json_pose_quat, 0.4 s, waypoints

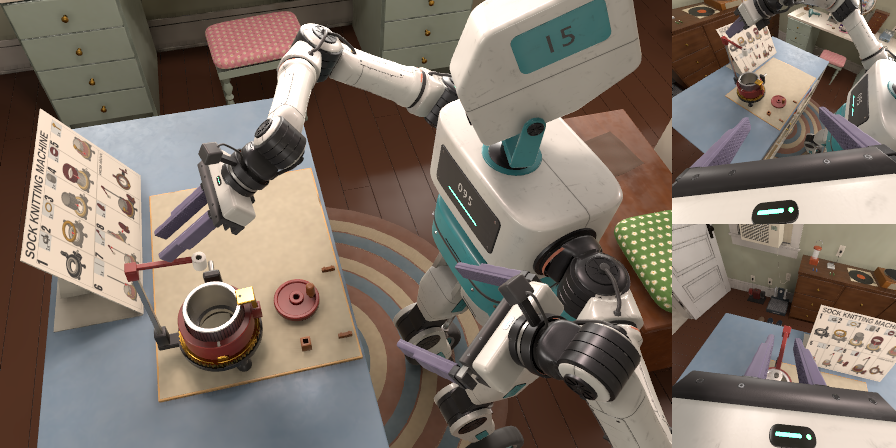R 663 -71 380, 79 -5 -61, -6 -100 1, 37. L 337 228 430, 22 -74 -64, -86 -45 22, 128. Base. Camera 612 559 1161, -22 -57 -79, -93 38 -2
{"right": {"position": [0.663, -0.071, 0.380], "rotation": [0.018, 0.898, -0.025, 0.439], "gripper": 0.037}, "left": {"position": [0.337, 0.228, 0.430], "rotation": [0.300, 0.798, -0.428, 0.300], "gripper": 0.128}, "base": [0.000, 0.000, 0.000]}

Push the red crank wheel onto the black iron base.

{"right": {"position": [0.592, -0.086, 0.340], "rotation": [-0.028, 0.905, 0.101, 0.412], "gripper": 0.087}, "left": {"position": [0.337, 0.227, 0.431], "rotation": [0.299, 0.798, -0.428, 0.300]}}
